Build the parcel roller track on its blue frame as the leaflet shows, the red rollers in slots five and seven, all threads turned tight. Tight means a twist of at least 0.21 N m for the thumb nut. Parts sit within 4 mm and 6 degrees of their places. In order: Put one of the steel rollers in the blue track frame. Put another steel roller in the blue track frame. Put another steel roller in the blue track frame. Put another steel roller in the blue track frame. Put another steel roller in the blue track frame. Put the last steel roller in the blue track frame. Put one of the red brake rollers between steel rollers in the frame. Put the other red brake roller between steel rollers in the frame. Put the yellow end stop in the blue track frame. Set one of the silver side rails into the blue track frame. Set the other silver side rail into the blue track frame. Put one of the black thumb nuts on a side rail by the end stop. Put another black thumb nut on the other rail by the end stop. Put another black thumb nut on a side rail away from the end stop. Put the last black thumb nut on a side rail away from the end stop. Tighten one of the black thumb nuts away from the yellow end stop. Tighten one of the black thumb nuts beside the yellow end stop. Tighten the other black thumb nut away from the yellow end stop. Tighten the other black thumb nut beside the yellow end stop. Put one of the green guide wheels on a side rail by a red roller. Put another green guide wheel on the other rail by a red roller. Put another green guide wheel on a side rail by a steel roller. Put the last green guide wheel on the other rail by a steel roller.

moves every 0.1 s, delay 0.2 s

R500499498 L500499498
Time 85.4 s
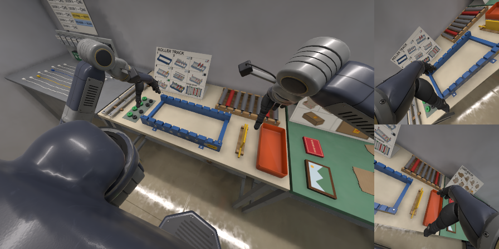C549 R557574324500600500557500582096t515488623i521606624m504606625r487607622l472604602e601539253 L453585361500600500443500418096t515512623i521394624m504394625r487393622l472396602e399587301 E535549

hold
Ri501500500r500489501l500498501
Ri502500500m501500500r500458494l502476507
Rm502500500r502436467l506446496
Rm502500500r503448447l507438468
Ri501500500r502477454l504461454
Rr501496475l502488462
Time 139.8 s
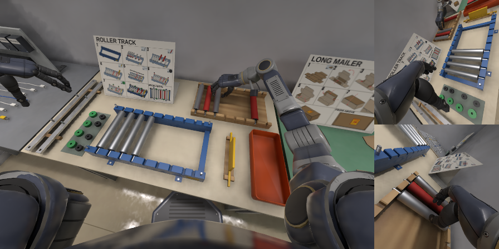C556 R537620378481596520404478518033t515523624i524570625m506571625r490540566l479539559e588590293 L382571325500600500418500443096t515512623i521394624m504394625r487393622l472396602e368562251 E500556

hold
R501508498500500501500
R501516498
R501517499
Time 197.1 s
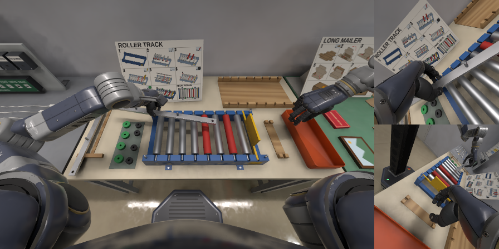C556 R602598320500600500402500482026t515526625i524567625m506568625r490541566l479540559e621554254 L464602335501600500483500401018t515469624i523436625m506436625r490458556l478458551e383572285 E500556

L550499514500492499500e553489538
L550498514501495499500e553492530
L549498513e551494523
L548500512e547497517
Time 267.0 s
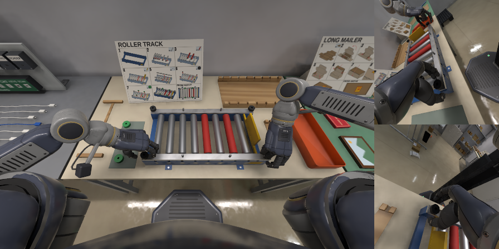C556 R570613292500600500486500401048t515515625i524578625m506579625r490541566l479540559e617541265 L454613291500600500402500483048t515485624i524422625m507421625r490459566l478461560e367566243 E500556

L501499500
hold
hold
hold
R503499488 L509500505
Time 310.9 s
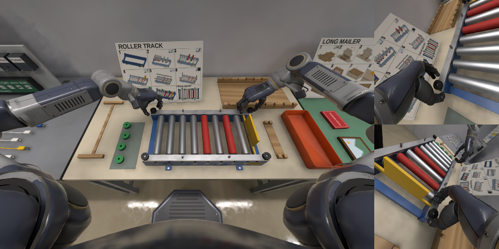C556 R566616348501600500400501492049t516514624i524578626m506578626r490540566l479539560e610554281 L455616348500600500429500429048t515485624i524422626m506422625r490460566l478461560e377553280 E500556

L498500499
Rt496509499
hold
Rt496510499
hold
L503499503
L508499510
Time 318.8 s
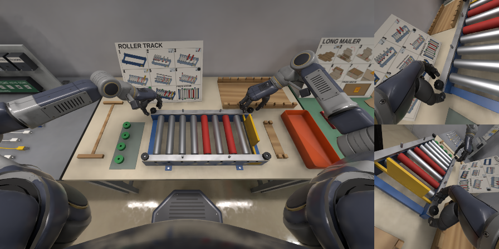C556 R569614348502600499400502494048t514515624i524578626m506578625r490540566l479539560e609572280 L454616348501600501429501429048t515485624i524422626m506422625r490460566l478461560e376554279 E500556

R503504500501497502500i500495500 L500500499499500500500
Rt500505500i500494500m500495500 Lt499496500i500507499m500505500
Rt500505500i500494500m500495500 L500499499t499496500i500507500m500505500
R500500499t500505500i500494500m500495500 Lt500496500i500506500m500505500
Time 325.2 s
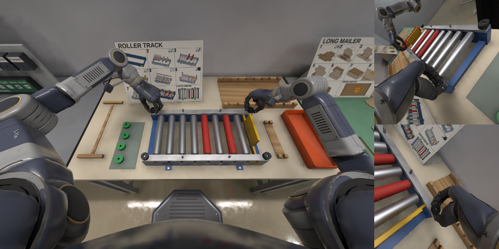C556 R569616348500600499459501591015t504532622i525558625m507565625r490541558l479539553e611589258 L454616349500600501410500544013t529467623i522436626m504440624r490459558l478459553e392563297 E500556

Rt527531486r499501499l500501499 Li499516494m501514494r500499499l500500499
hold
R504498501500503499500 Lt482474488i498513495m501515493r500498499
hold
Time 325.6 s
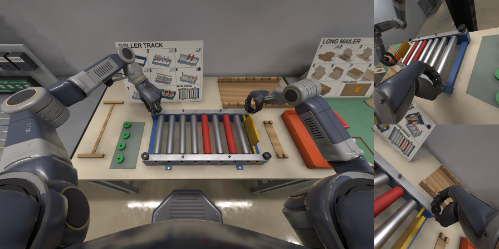C556 R569616348499600500480500598014t502532622i525556624m506566625r490542556l478541551e610591258 L454616348501600500423501564011t526465623i524441625m504438625r490458556l478458551e398562303 E500556

hold
Rt517524492i497490496m499484493l500501500 L501498503t491480492i498508497m500513494
R504497501t508508499i499497499m500494498 L503497504t498495498i500499500m500506498r500501500
Rt500499500i500501500m500501500l500499500 Lt503502500i500495501m499501500
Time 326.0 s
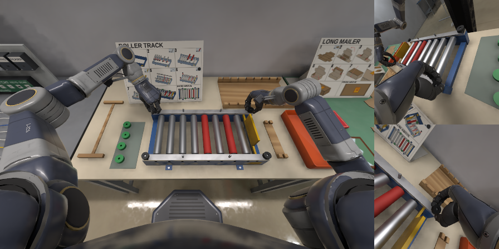C556 R569616349499600500481500598014t502532622i525556624m506566625r489543556l478541551e610591258 L454616347500600499423501564008t522464623i524445623m505436625r490457555l478458551e399562303 E500556

R505497501500499499500t501498500i500503500m500502500l500499500 L503495503t502504500i500495501m500499500
R505498501500487499500t502497500i500504500m499503500 L502484502t500505500i500495500m500499499
R505498500500474499500t502496500i500504500m500504500 L500473500501498500500t500505500i500495500m500498499
R502499499500467500500t507489501i499514500m500510500r500500502l501499503 L492471494501492501500t495513501i500486500m500489499r500502503l500501504e486484491
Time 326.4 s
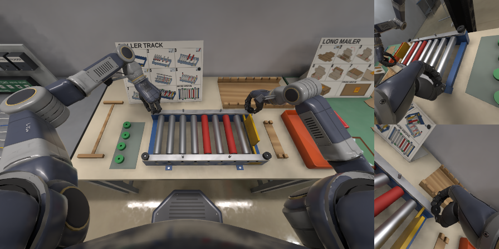C556 R570615349500600500477500597019t501530622i526560625m506568626r489543556l478540551e610591258 L454614348500600500424501565016t526467623i525439625m505434626r490458556l478458551e399562303 E500556

R501499499500465500500t509490502i498515500m500507500r501498507 L484475488500485501500t493516501i500483501m501486500r500502506l500501503
R499499498500465500500t510493502i497514500m500502500l501499506 L480485485500482500500t492514501r500501505l501502506
R499496499500468500500t507498501i498504500r500499503e499489518 L479495484500482499500t494508501r500500503l500500503
R499485500500480500500i499498500r500500502e501485517 L479501484500482500500i499498500r500499504l500500503
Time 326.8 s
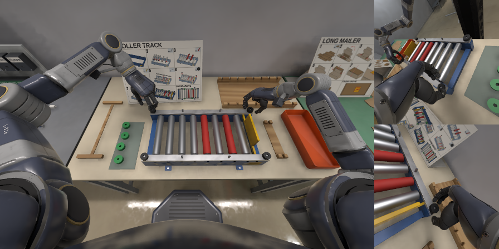C556 R570615349500600500434500575040t509520623i525574625m506576626r490541560l478539554e611588260 L449603345499600500415499552042t520481624i524424625m505423625r490460560l478459554e392556298 E500556

R501472498500492500500r500500502l500500502e504483510 L480502485500482500500l500500502
R508466491500493500500t501500500r500499503e506482504 L480502484500482500500t499500500
R516465484500489500500r500500502l501500502e507482501 L480501483500483499500r500500502
R522477479500485500500e507486496 L480502484500483499500l501500501
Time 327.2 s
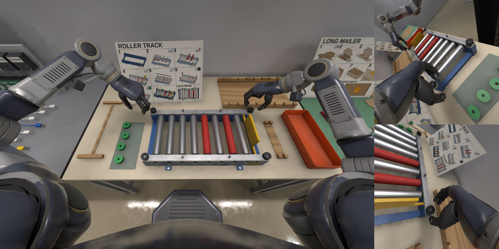C556 R571607348500600500417500556040t514519624i523575625m506574626r490541564l478539558e612583266 L440603338500600500404499527051t516486625i524421625m506420625r490459564l478460558e380557284 E500556

R526491477500482501500r500500501 L480502485500482500500r500501501
R527498476499481501500 L480504485500482500500r500501501e487499466
R527500476499481500500 L480508484500482500500l500501501
R526500476500482500500e505491493 L480513484500482500500
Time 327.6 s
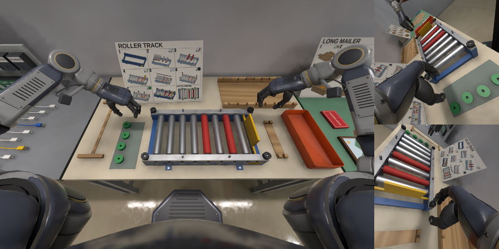C556 R581599339500600500406500534040t514519624i523574625m506574626r490540566l479539560e615577264 L431604332500600500400500500050t515486625i523421625m506420625r490459566l479460559e372559269 E500556

R526499475500482500500e508483490 L480520485500483500500
R526499475499481499500e509475489 L483529488500486500500
R526500476499481499500e508473491 L488536490500489500500
R523500479500484500500e506477493 L493533494500494500500
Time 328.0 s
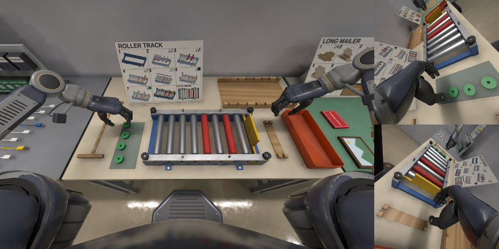C556 R593599329500600500400500506040t514519624i523574625m506574626r490540566l479539560e617573260 L423612326500600500404500473050t515486625i523421625m506420625r490460566l479461560e367561253 E500556

R519500483500487500500e504482494 L497525498
R511500490500492500500 L499513499
hold
R500499499 L500499499
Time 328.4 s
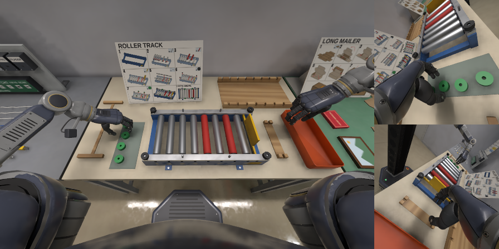C556 R602599321500600500401500483040t514519624i523574625m506574626r490540566l479539560e620563256 L420625324500600500406500466050t515486625i523421625m506420625r490460566l479461560e368567246 E500556

hold
L500501499t500496500i500504500m501504500
L500508499t500495500i500505500
L500515500m500504500
L500517500t500495500i500505500m500504501
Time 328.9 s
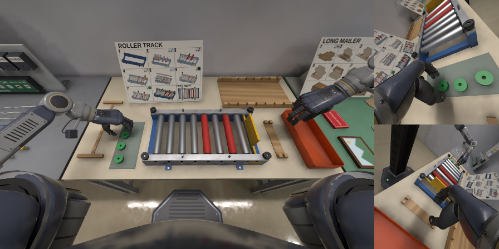C556 R602599320500600500402500482040t514519624i523574625m506574626r490540566l479539560e620562255 L420625324500600500406500466049t515485625i523421625m506421625r490460566l479461560e368568246 E500556

L500514499t500496500i500505500m500504501
L500508499t500496500m500505500
L500502499t500496500i500505500m500506500
Lt499496500i500505500m500506500
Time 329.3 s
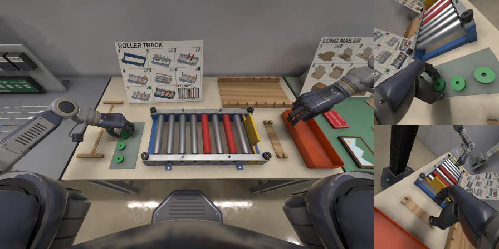C556 R602599320500600500402500482040t514519624i523574625m506574626r490540566l479539560e620562255 L420632324500600500406500466036t516479625i523429625m506427626r490460566l479461560e369572246 E500556

Lt499495500i500505500m500505500
Lt500497499i500501500m500501499
Lt501490498i500503499m500504498r500500498l500500499
Lt502483496i499506498m500507497r500500497l501500497
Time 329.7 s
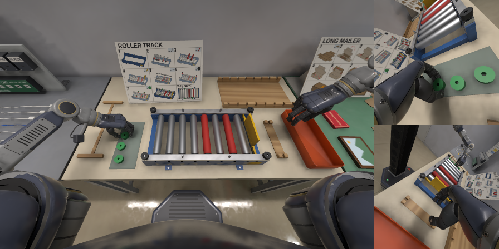C556 R602599320500600500402500482040t514519624i523574625m506574626r490540566l479539560e620562255 L420632324500600500406500466030t515477625i524432626m506432626r490460566l479461560e369572246 E500556

L500497499t502482495i499508498m499508497
L500486499t502482495i499509498m499509497r500500497l501499497e498490501
L501472499r500500497l501499497e497484502
L507460500500499500500i499510498e496478503
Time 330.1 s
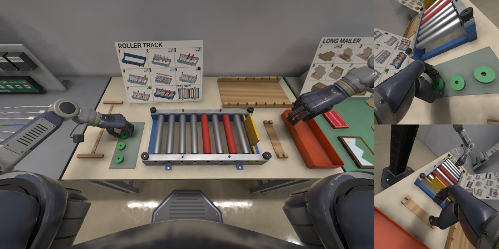C556 R602599320500600500402500482040t514519624i523574625m506574626r490540566l479539560e620562255 L420632324500600500406500466028t515475624i524432625m506432625r490460564l479461557e369572246 E500556

L514455502500498500500r500500497l500500498e497475509
L525458505500498500500l500500498e499477517
L536465507500497500500i498510497r499500497l500500498e501478524
L545477509500496500500e504482531
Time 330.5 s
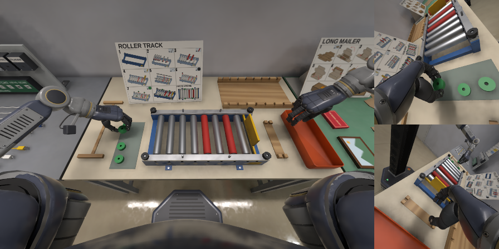C556 R602599320500600500402500482040t514519624i523574625m506574626r490540566l479539560e620562255 L423617325500600500406500465027t515474624i524432626m506432625r491460560l479460554e367563248 E500556

L549487510500496500500e507484537
L551493510501495499500r500499499l500499499e510485538
L552496510501495499500e514486541
L551496510500495500500e519483544
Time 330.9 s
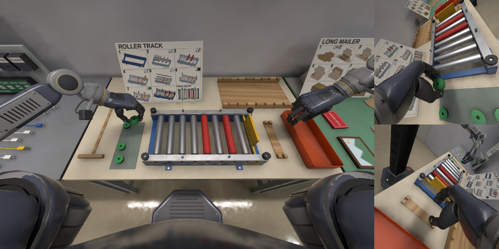C556 R602599320500600500402500482040t514519624i523574625m506574626r490540566l479539560e620562255 L442606329499600500408499460027t515475624i524432625m506433625r490460558l479460552e369555261 E500556

L551497510500495500500r500499499l500499499e524483545
L552497511501495499500e527485543
L551497511501496499500e534485543
L551497510501496500500r500498499e536486540
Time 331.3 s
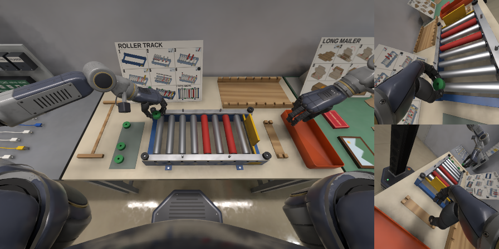C556 R602599320500600500402500482040t514519624i523574625m506574626r490540566l479539560e620562255 L465604333499600500412499453027t515475624i524432625m506433625r490459557l478459552e377547280 E500556

L551497510500495500500e540490538
L551496511500495499500e543491534
L551496511501495499500e545492530
L550497510501495500500e547496527
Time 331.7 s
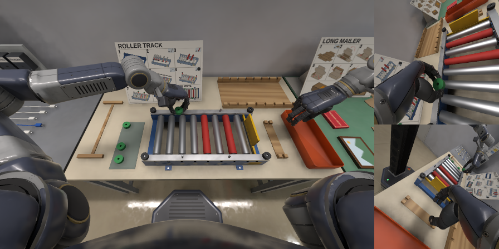C556 R602599320500600500402500482040t514519624i523574625m506574626r490540566l479539560e620562255 L488603338499600500415499447027t515475624i524432625m506433625r490457556l478458551e393541298 E500556

L550497510501495500500e548497523
L550497510501495500500e550498519
L550497510501495499500e551500515
L545505510501496499500e548507512
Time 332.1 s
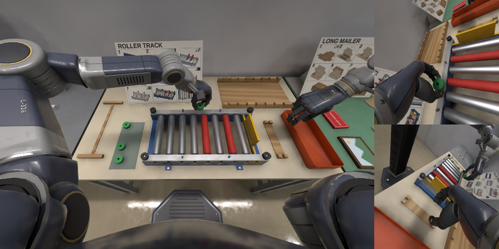C556 R602599320500600500402500482040t514519624i523574625m506574626r490540566l479539560e620562255 L511602343499600500419499441027t515475624i524432625m506433625r490457556l478458551e414538310 E500556

L538514508500497500500e540511508
L523520505500498500500
L508521502
L500513500
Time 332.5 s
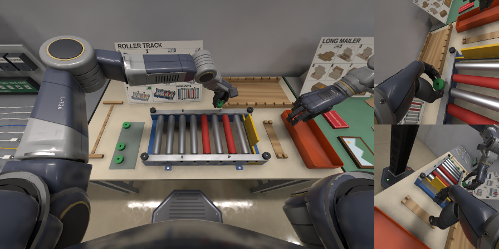C556 R602599320500600500402500482040t514519624i523574625m506574626r490540566l479539560e619562255 L532604348499600500423499437027t515475624i524432625m506433625r490457556l478458551e435540315 E500556

hold
hold
hold
hold
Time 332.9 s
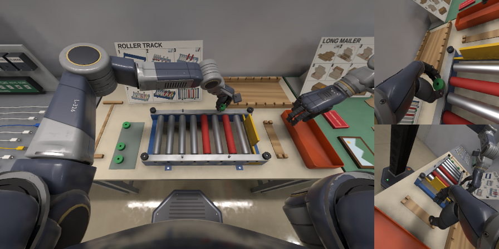C556 R602599320500600500402500482040t514519624i523574625m506574626r490540566l479539560e620562255 L534610348500600500423499436027t515475624i524432625m506433625r490457556l478458551e438543316 E500556

hold
L498499499
hold
L498499498
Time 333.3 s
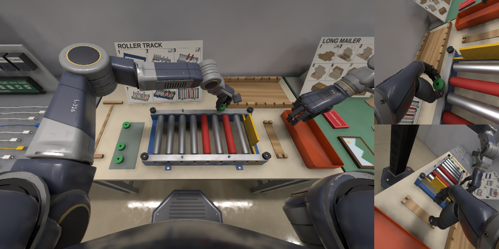C556 R602599320500600500402500482040t514519624i523574625m506574626r490540566l479539560e619562255 L534610348500600500423500436027t515475624i524432625m506433625r490457556l478458551e438543316 E500556

Li498511497m501507498
hold
hold
L499501500
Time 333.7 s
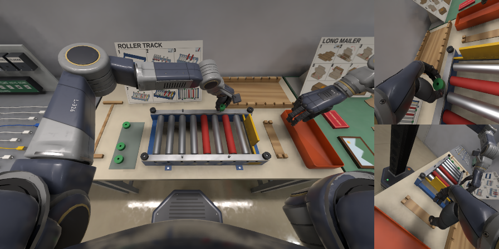C556 R602599320500600500402500482040t514519624i523574625m506574626r490540566l479539560e620562255 L534610348500600500423500436027t515475624i523432625m506433625r490457556l478458551e438543316 E500556

L500503500
L500504500
L499504499
L499505499
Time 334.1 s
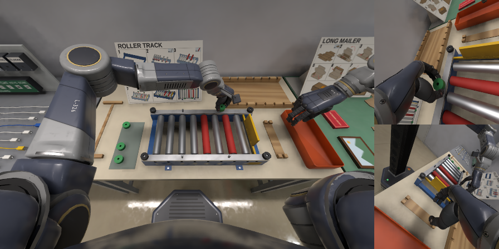C556 R602599320500600500402500482040t514519624i523574625m506574626r490540566l479539560e620562255 L534611348500600500423500436027t515475624i523432625m507432625r490457556l478458551e438544316 E500556

L499505499
L499505499
L499505499
L499505499
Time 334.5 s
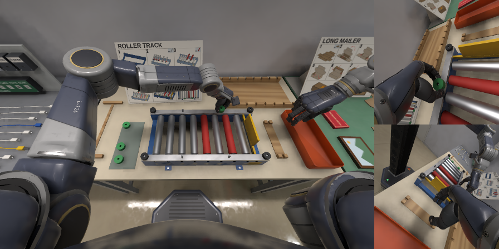C556 R602599320500600500402500482040t514519624i523574625m506574626r490540566l479539560e620562255 L534614348500600500423499436027t515475624i523432625m507432625r490457556l478458551e438545316 E500556

L499504499
L499503499
hold
hold
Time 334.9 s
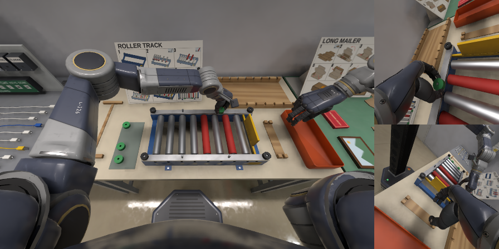C556 R602599320500600500402500482040t514519624i523574625m506574626r490540566l479539560e620562255 L534616349500600500423499436027t515475624i523432625m507432625r490457556l478458551e438547316 E500556

Lt501487497i499508498m500506499
L499499499t500496499i500503499m500502499
Lt500501500i500499500m500499500
L499497499t500502500i500498500m500498500
L499485499t500503500i499496500m500496500e500491499
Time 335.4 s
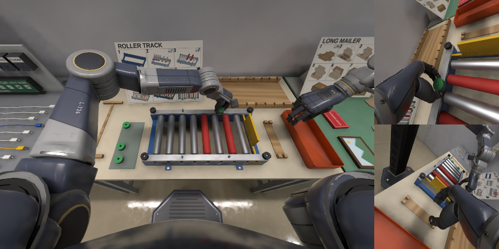C556 R602599320500600500402500482040t514519624i523574625m506574626r490540566l479539560e620562255 L534616349500600500423500436029t515476624i524432625m506432625r490457556l478458551e438547316 E500556

L496472498t500504500i500496500m500496500e497484498
L483468497t500509500i500490500m500490500r500502504l500501504e483482496
L468470496r500501504l500501503e470484494
L455482495i500494500r500502507l501502506e459488491
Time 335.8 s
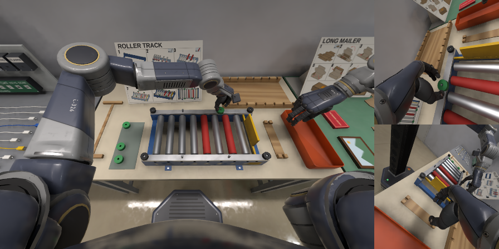C556 R602599320500600500402500482040t514519624i523574625m506574626r490540566l479539560e619562255 L533608348500600500423500436037t515479624i523428625m507428625r490457556l478458551e437543316 E500556

L448495495l500501503e454494488
L446501494r499500504l500500503e453499485
L446501494500500500500r500500502l500500502e453500481
L447501494r500500502e455501478
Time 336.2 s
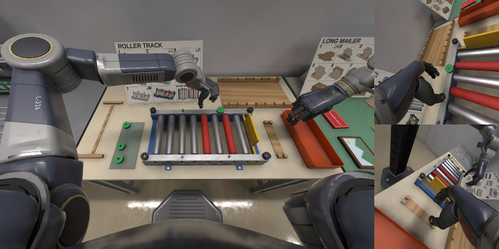C556 R602599320500600500402500482040t514519624i523574625m506574626r490540566l479539560e620562255 L513602347500600500423500436051t515486624i524420625m507420625r490459563l478460557e420537312 E500556

L446502494e457504475
L446502494r500500502l501500501e457506471
L446501495r500501501e460506468
L446501495e464506466
